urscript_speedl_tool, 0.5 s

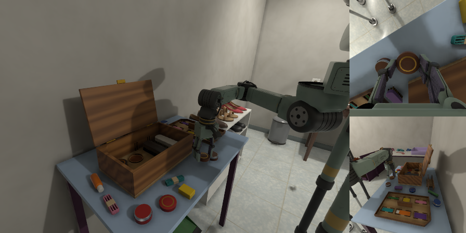R 138 402 601, 0 100 0, -92 0 -38, 55. Base. Camera 456, 1 36 93, 100 -3 0

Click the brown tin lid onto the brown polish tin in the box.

speedl(in_tool([-0.111, -0.140, -0.058, -0.01, -0.01, 0.48]), a=5)
rq_move(158)
set_base([0.000, 0.000, 0.000])
